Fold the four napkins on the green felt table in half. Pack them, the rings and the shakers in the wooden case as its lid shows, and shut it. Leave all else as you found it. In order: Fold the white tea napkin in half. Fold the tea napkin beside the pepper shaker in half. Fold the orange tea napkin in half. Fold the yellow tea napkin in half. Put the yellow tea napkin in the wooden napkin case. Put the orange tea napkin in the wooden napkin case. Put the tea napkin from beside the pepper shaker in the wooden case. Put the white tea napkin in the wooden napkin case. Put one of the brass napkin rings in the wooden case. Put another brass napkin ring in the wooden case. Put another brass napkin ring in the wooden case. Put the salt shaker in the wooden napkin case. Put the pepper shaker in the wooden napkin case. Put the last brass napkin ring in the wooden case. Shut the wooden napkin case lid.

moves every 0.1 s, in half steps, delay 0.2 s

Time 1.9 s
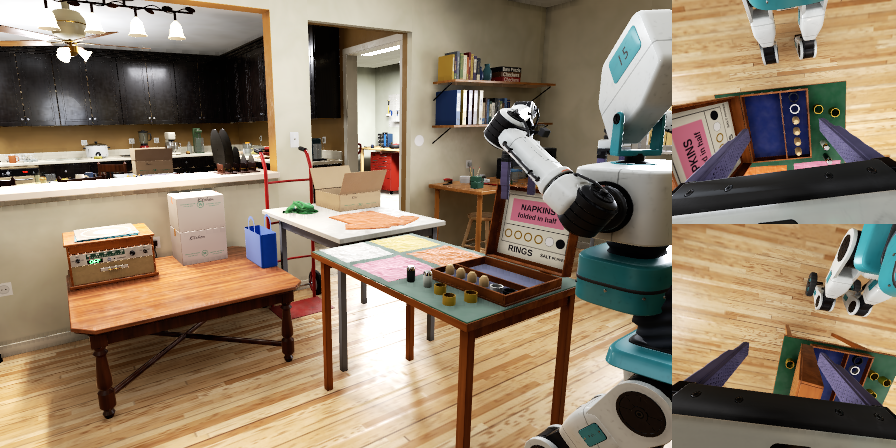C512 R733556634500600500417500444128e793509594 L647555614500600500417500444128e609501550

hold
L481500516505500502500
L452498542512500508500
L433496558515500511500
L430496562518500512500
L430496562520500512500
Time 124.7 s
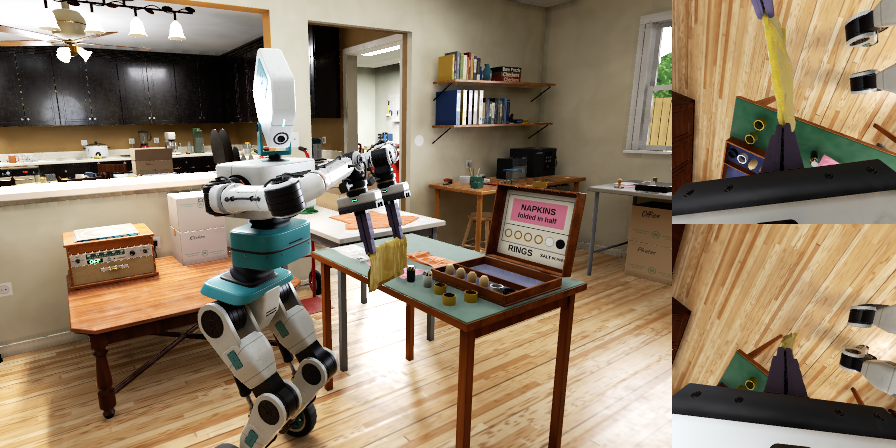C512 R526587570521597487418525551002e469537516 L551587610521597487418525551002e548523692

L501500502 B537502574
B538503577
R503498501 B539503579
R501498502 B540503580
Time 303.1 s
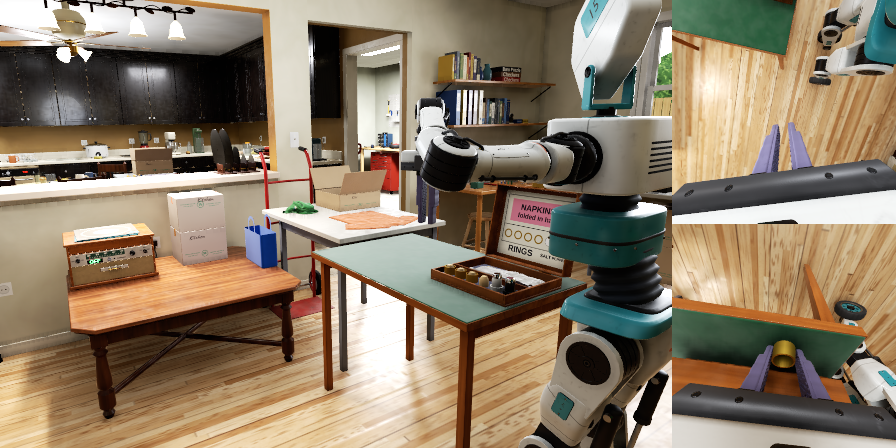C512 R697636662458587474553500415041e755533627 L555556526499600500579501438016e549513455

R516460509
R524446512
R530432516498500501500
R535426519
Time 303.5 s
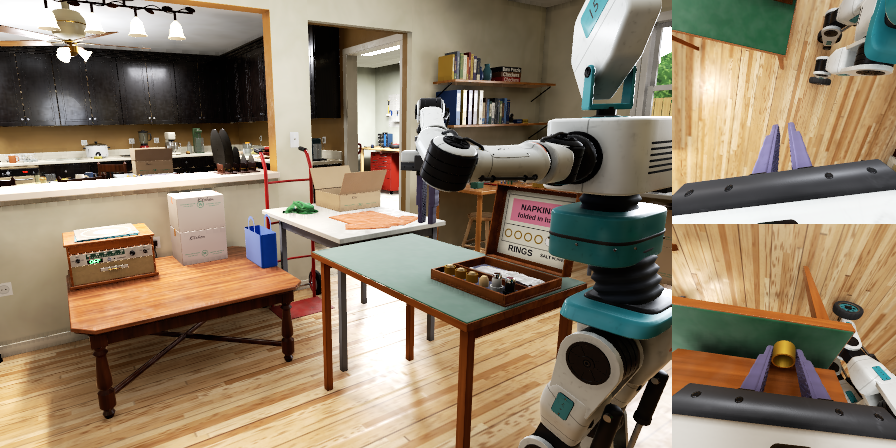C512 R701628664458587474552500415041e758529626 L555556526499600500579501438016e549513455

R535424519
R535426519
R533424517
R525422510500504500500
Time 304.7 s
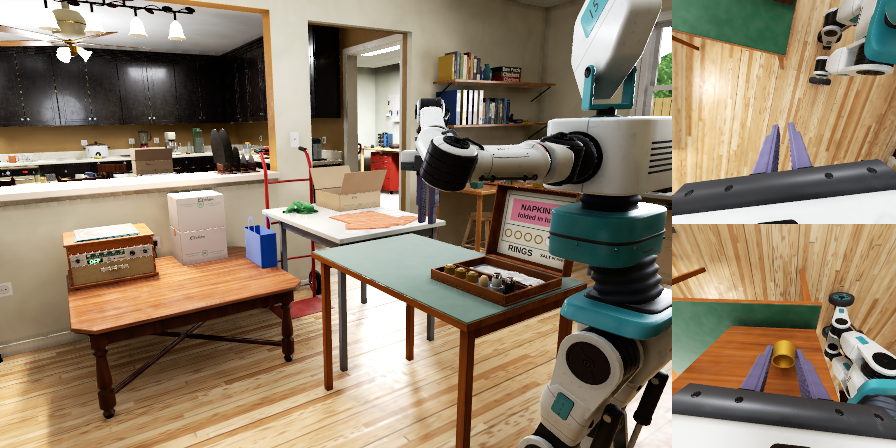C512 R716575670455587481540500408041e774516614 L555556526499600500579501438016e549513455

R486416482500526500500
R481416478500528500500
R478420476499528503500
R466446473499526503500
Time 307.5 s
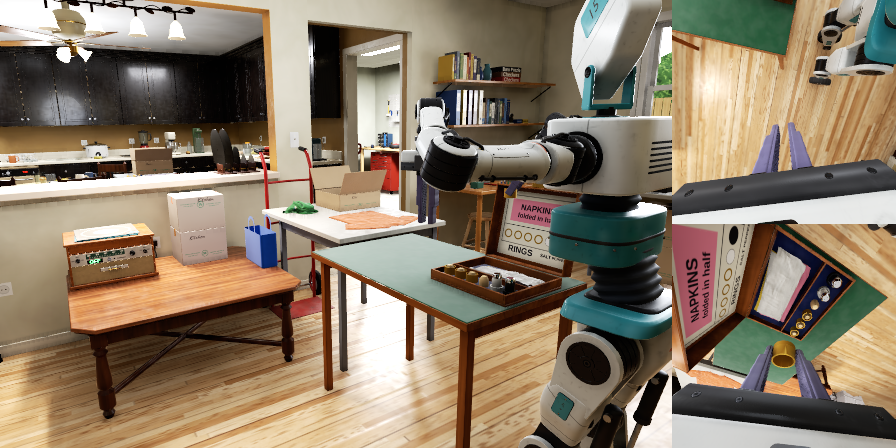C512 R651556641461587531437500422041e750510632 L555556526499600500579501438016e549513455

Re503462492
Re505466492
Re503468492
Re501466491
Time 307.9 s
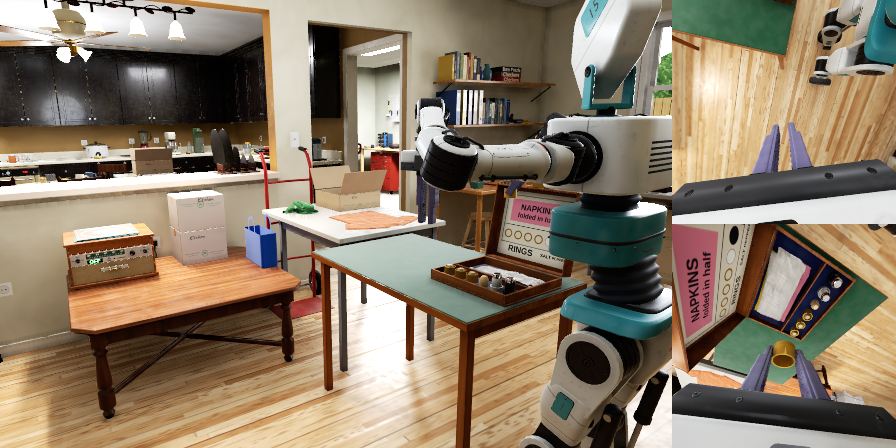C512 R651556641461587531437500422041e751505631 L555556526499600500579501438016e550513455

Re503464490
Re502464489
Re499460487
hold
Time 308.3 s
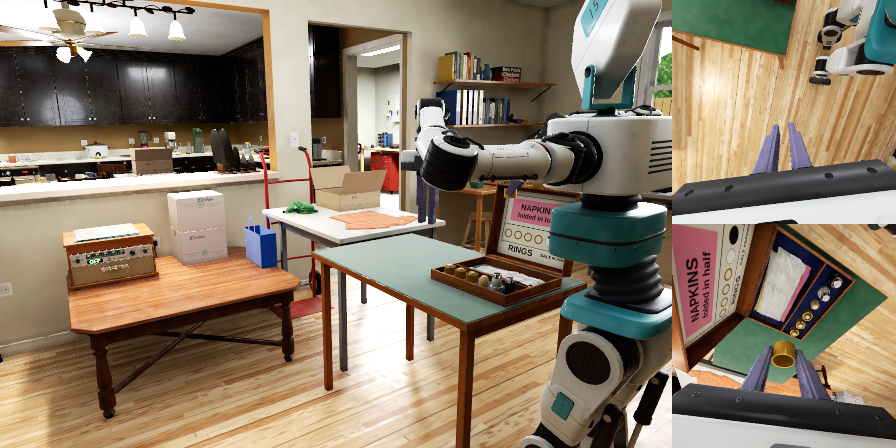C512 R651556641461587531437500422041e751498629 L555556526499600500579501438016e550513455

Re499486496
hold
hold
hold
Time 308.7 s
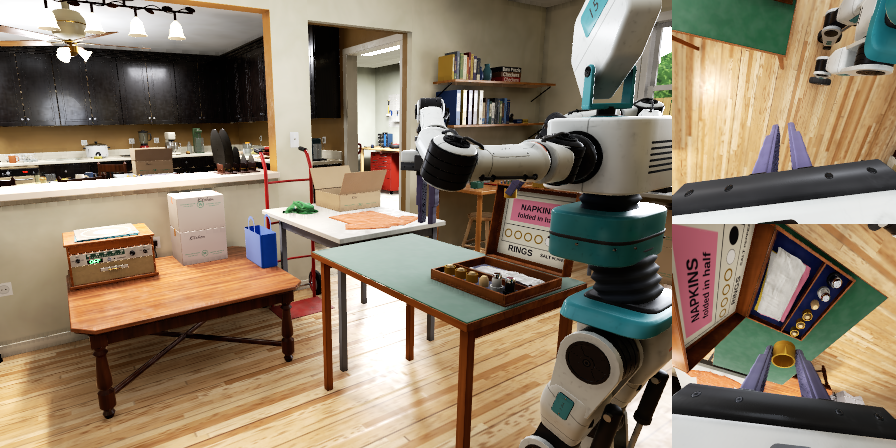C512 R651556641461587531437500422041e751492627 L555556526499600500579501438016e550513455

R477528490500508500500
R454558481500518500500
R446570476500520500500
R448568477501518502500
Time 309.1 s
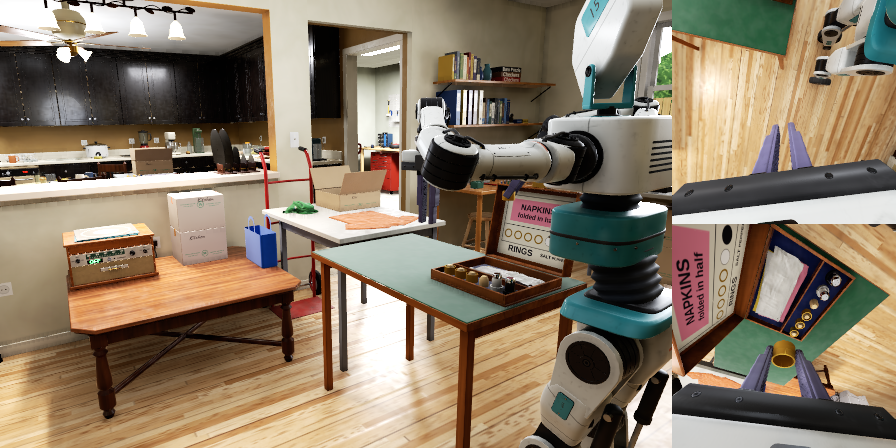C512 R647561640463587533434500425041e748491629 L555556526499600500579501438016e550513455

R457568478501516502500e404508522
R466572479501516502500e410518518
R469574480500514500500e416532515
R469574480498514501500e421540513
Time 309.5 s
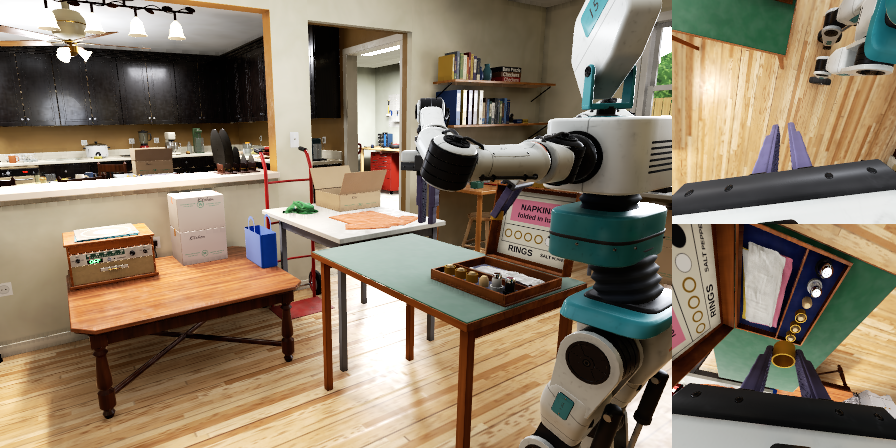C512 R637576635468587538424500435041e726490635 L555556526499600500579501438016e550513455

R469574480499514503500e421544507
R470574479501512502500
R478568483500508500500
R489564489500504500500
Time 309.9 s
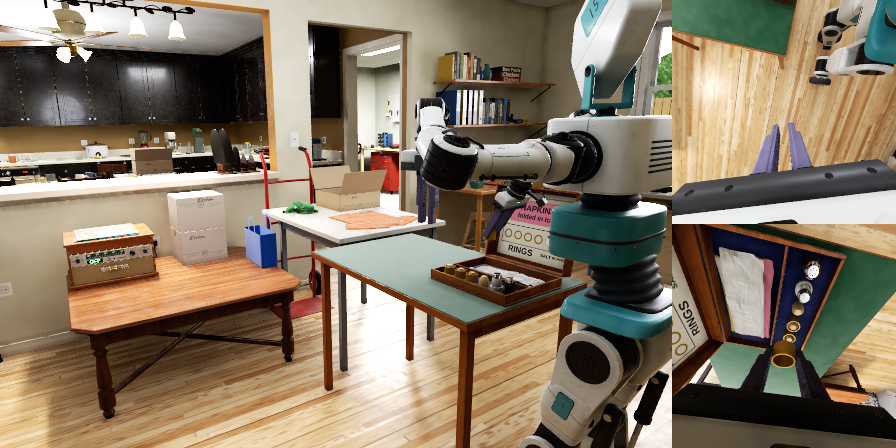C512 R630593630472587541417500444041e707498638 L555556526499600500579501438016e550513455

R495564491500502500500e469542497
R495562491500502500500e471540496
R492560490500502500500e473542496
R492558490500502500500
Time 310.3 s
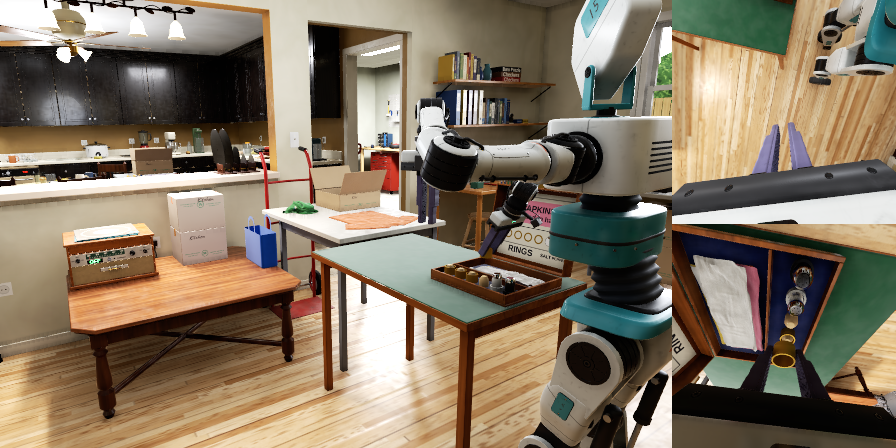C512 R627608628473587543415500447041e697509638 L555556526499600500579501438016e549513455

R496536495
R499512498
hold
hold
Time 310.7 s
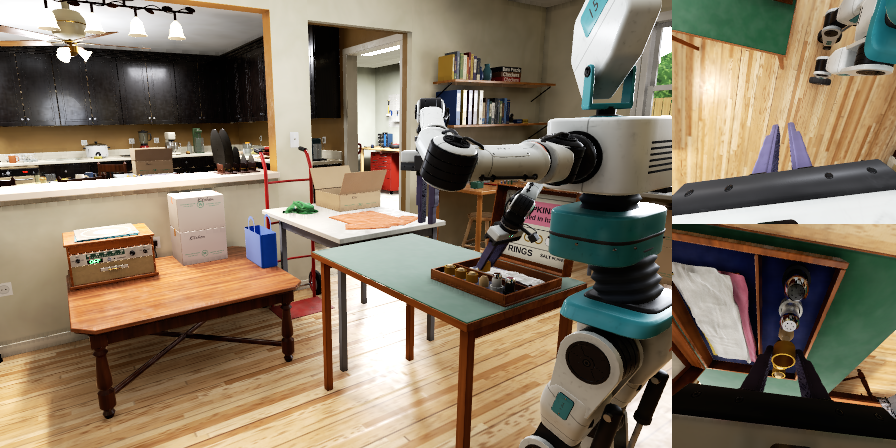C512 R626618626474586543415500448041e692517637 L555556526499600500579501438016e550513455

R500504500
R502510499
R501514497
R501514497
R499514498
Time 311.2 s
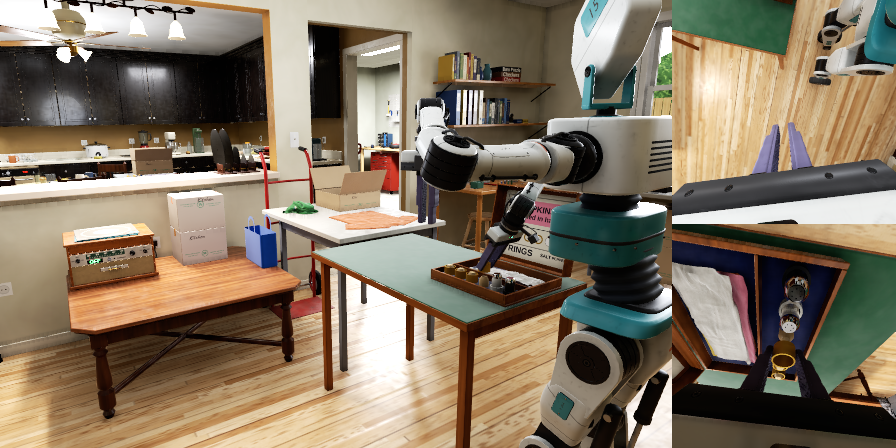C512 R626619626474587543415500448041e692518637 L555556526499600500579501438016e550513455

R499516498
R500516500
R500516500
R500516500
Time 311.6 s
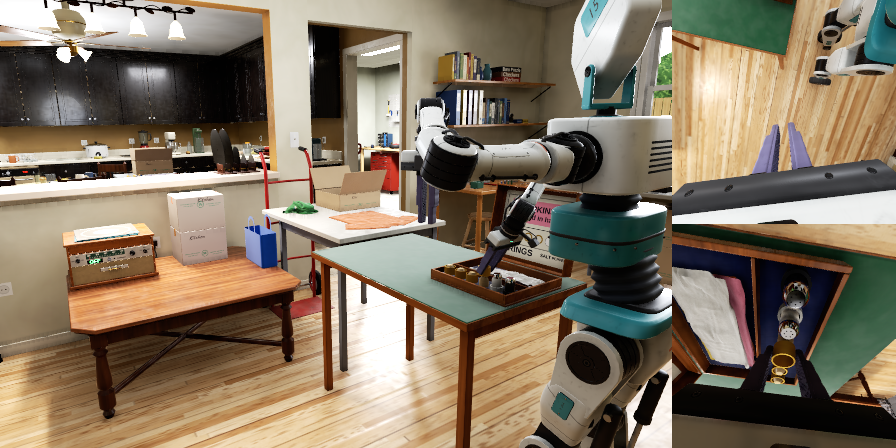C512 R626622626474587543415500448041e691521636 L555556526499600500579501438016e550513455

R500516500
R500514500e508526499
R500514500e513526501
R500516500
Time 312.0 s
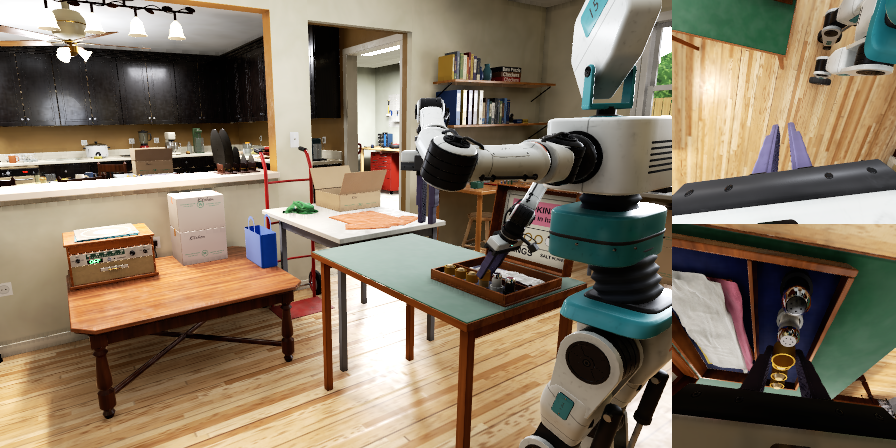C512 R626626626474587543415500447041e691524636 L555556526499600500579501438016e550513455

R500516500
R501516497
R500514500
R500508500
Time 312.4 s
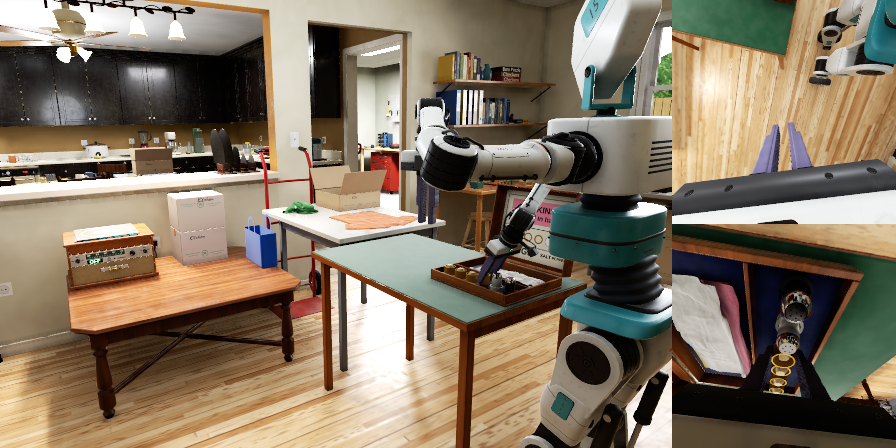C512 R626630626474587543415500448041e692529636 L555556526499600500579501438016e550513455

hold
hold
R500500500500500500534
hold
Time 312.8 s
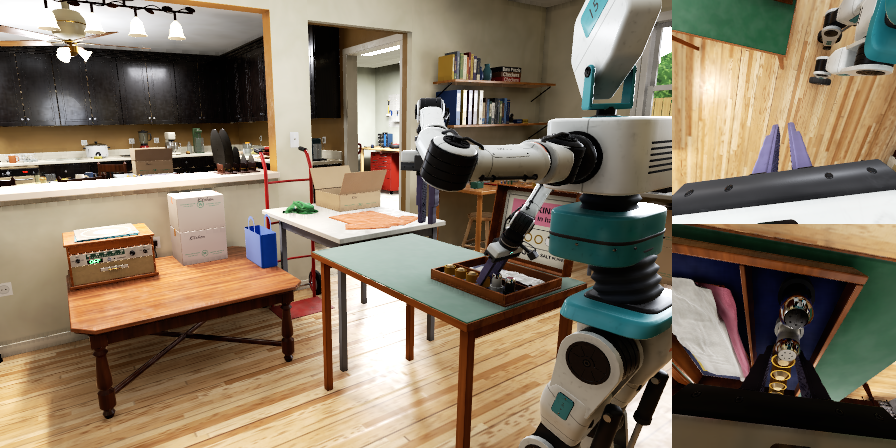C512 R626632626474587543415500447041e692530635 L555556526499600500579501438016e549513455

hold
hold
hold
hold
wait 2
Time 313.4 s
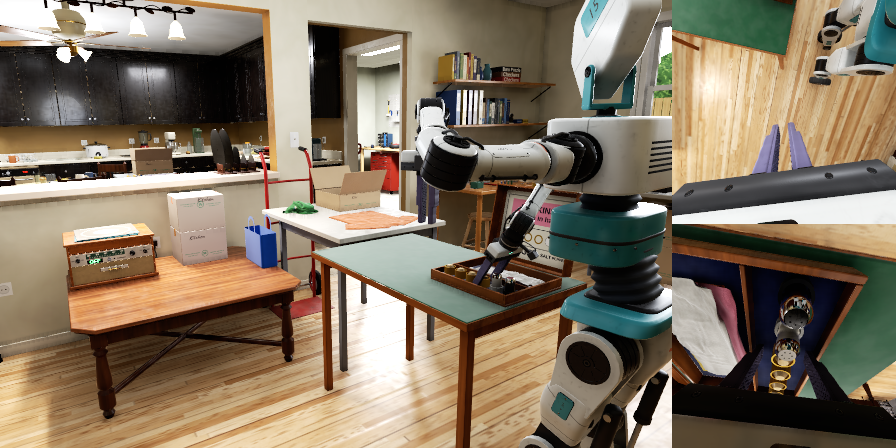C512 R626632626474587543415500447075e692530635 L555556526499600500579501438016e549513455

R500480500
R500460500
R500452500e507466508
R501452502e507462508
R504442505e514460508
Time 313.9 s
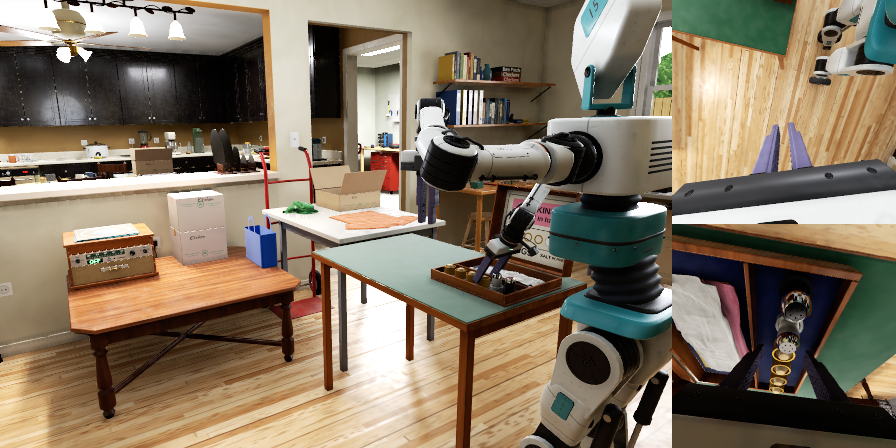C512 R626627626474587543415500447075e693528636 L555556526499600500579501438016e549513455

R505430509500498500500e523448510
R506426510
R508426510500498500500
R508424510500498500500
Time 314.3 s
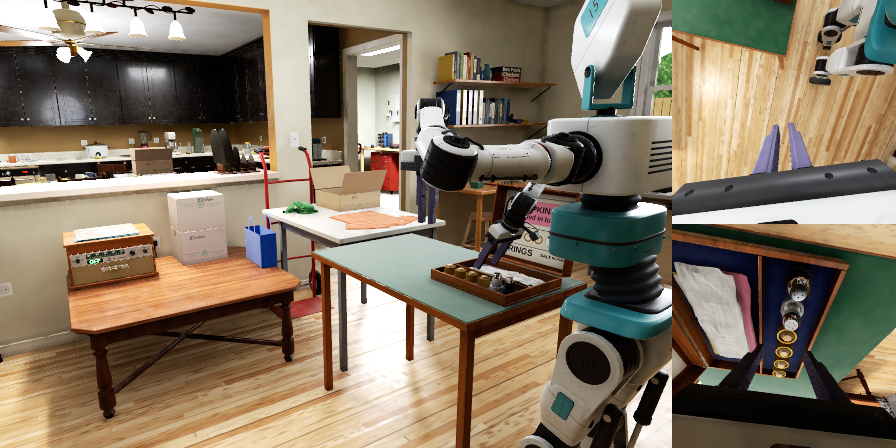C512 R627614627473586543415500447075e696518638 L555556526499600500579501438016e549513455

R509426512500496500500e532446500
R515430516500492500500e542446499
R522432519500490500500
R527432520500488500500
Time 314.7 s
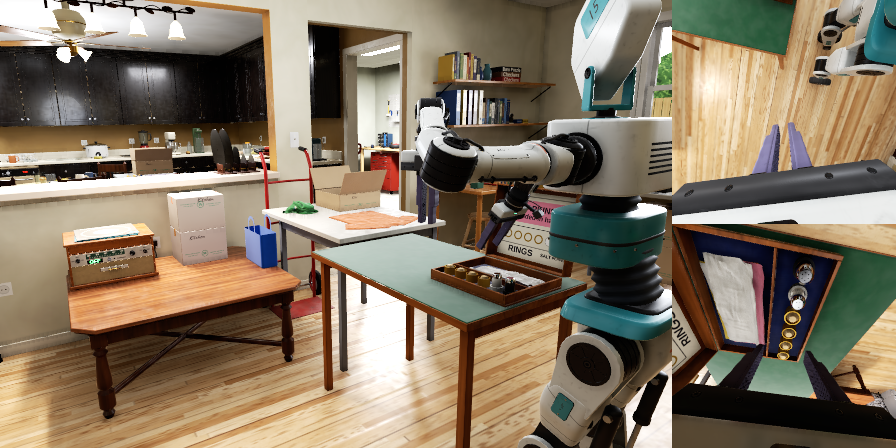C512 R629598629472586542416500445075e704507639 L555556526499600500579501438016e549513455

R528432521499486498500
R525434520500486500500
R525434520500488500500e567468485
R526432522500488500500e566470481
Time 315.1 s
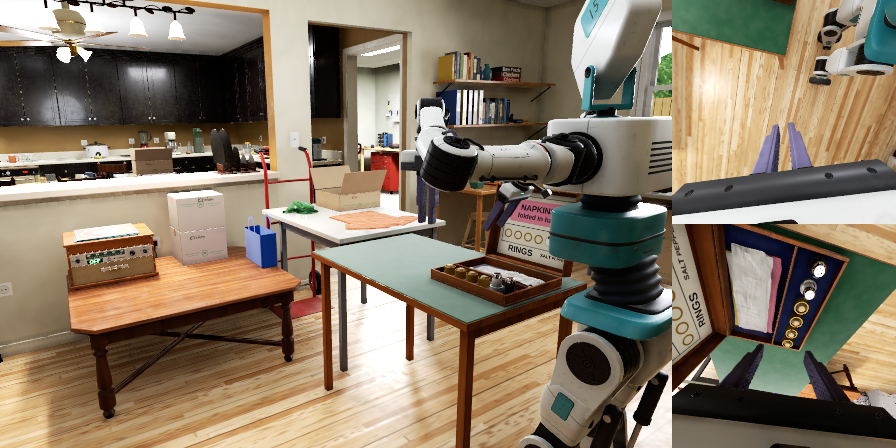C512 R634582634468587539422500437075e719498638 L555556526499600500579501438016e549513455

R528434521500486500500
R534442526500480500500
R540448532501474497500
R545450534501470497500
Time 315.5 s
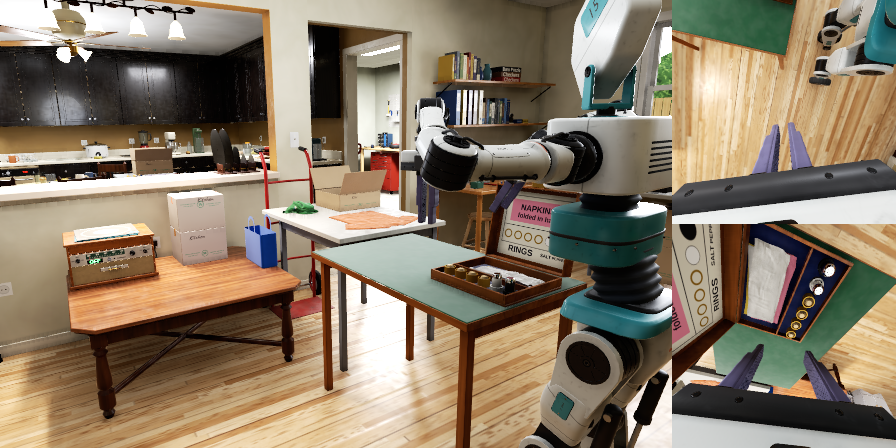C512 R640568638464586535429499430075e735492634 L555556526499600500579501438016e550513455

R545450534500470500500
R545450534500470500500
R545450534502470499500
R545450532502470499500
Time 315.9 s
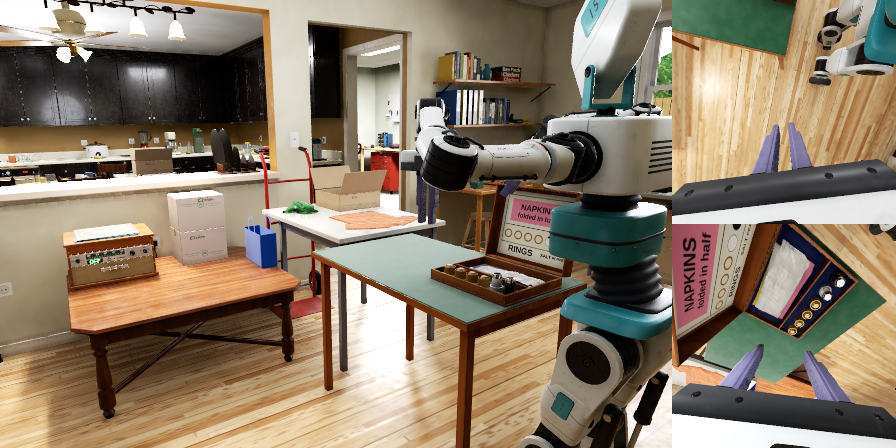C512 R649556645458586527445499416075e753496628 L555556526499600500579501438016e550513455

R545452532499472498500
R541468529499472498500
R538482526502472499500
R537490524502474499500
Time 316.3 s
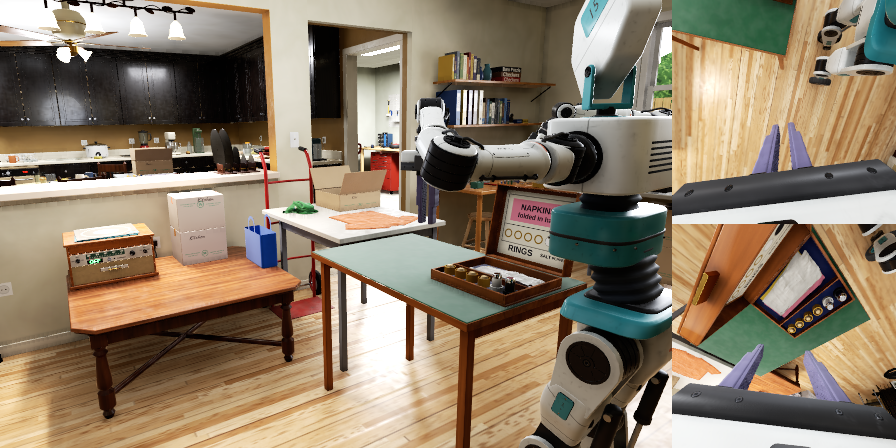C512 R659545652453586517465499406075e763501623 L555556526499600500579501438016e550513455

R537490524502474499500
R537490524502474499500
R538490526500474500500
R538488526500474500500e498496501
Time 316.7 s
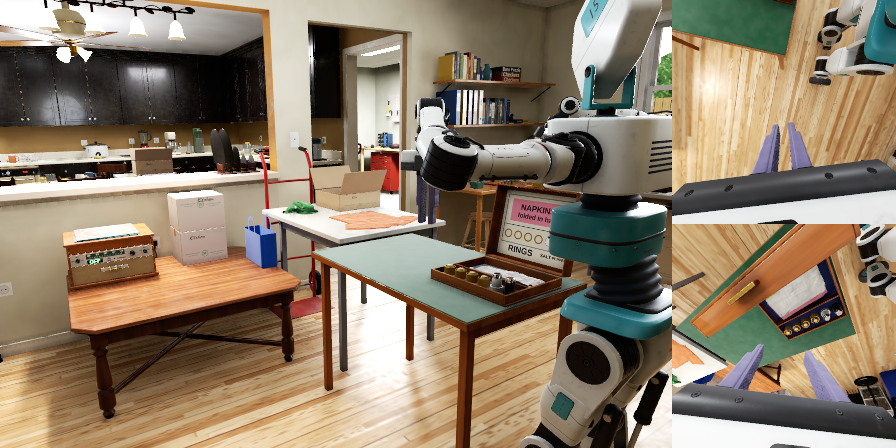C512 R668542658450586507485500401075e766504621 L555556526499600500579501438016e550513455

R537490524502476499500e496490501
R537488522502476499500
R537490522500474500500
R532500522498476505500
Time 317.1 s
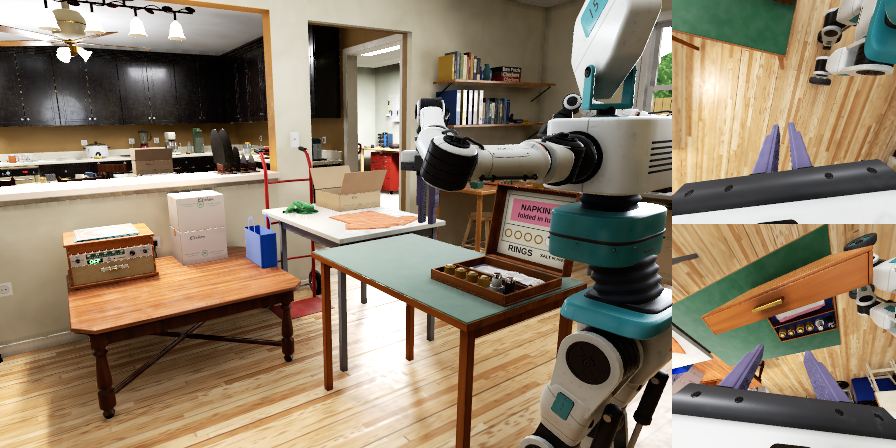C512 R676539663449586497505500400075e766504620 L555556526499600500579501438016e550513455

R527510520496480512500
R525514516496482517500
R525514516494482517500
R524512517494480517500
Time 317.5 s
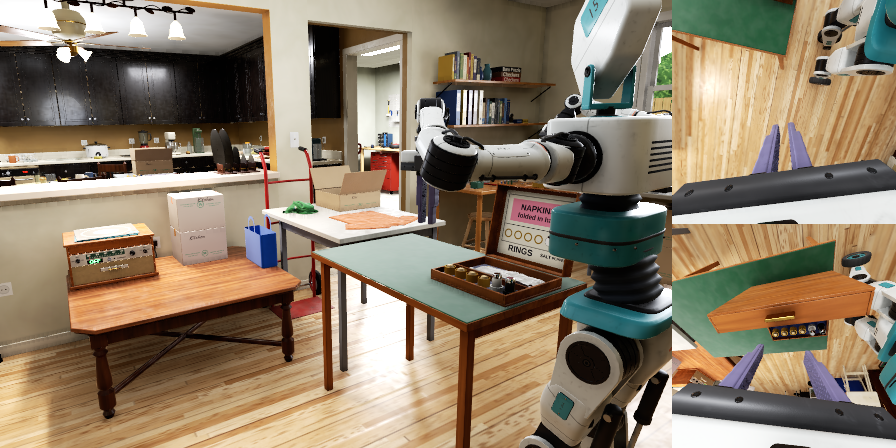C512 R683539668447584486523499403075e765504621 L555556526499600500579501438016e550513455

R524512517496480517500
R525512516495480515500
R525512516493480516500
R525512516494480517500
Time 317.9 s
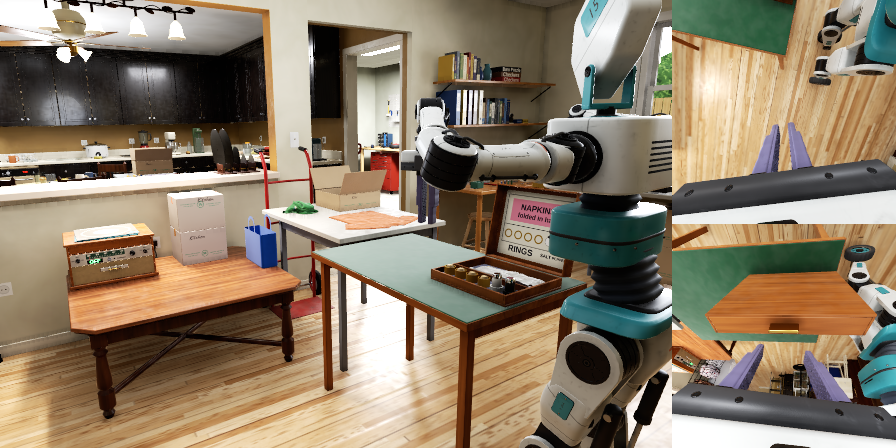C512 R690542672438574473539499408075e762506624 L555556526499600500579501438016e550513455

R523516515495482515500
R514524509497490510500
R505532502
R502522499
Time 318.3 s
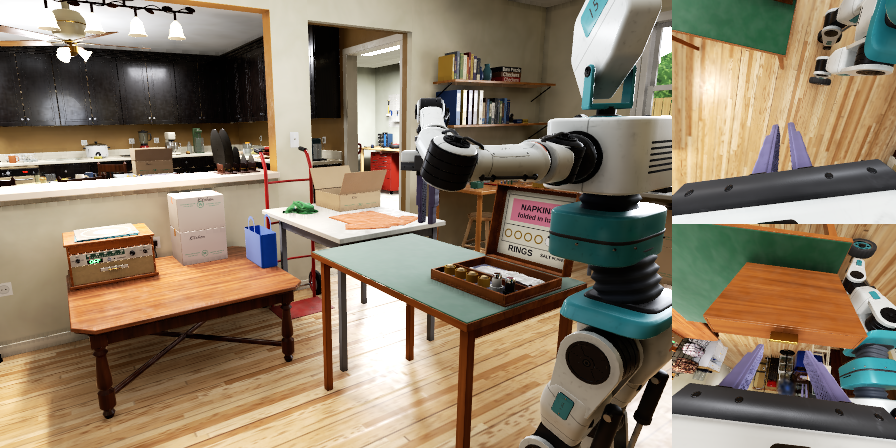C512 R694544675435565461551500414075e756507628 L555556526499600500579501438016e550513455

R500508500
hold
hold
R496504500
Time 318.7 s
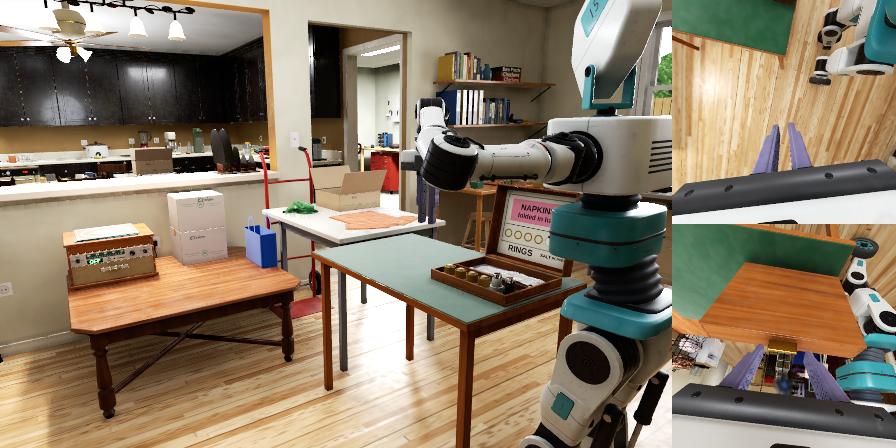C512 R695549675434564460552500415075e756508629 L555556526499600500579501438016e550513455

R492508497
R490510495
R490508495
R490508495
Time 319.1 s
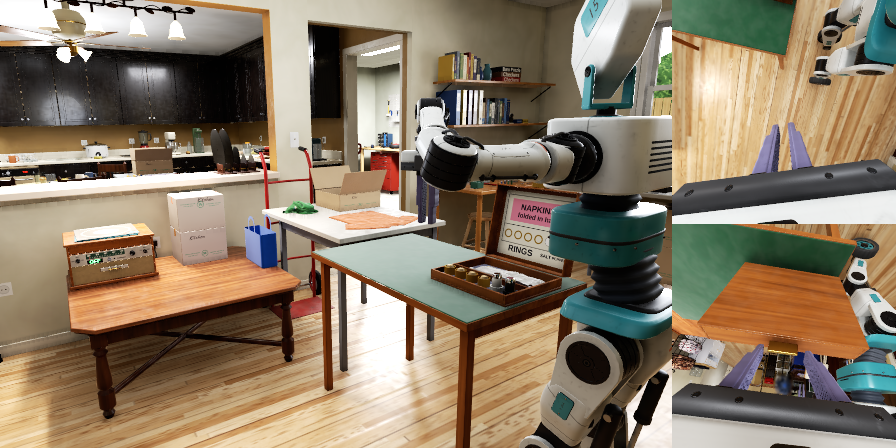C512 R694550675434564460552500414075e756509629 L555556526499600500579501438016e550513455

R491510493
R490510495
R490510495
R490508495
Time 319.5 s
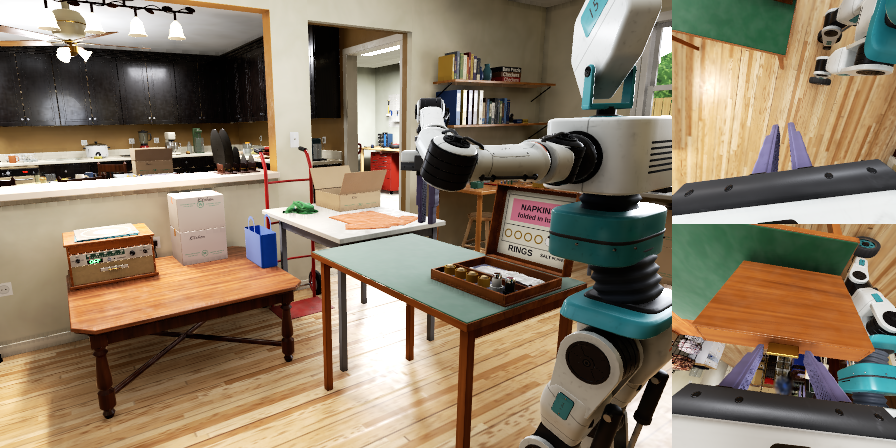C512 R691552674434564461552500414075e757509628 L555556526499600500579501438016e550513455

R492508495
Re498494501
hold
hold
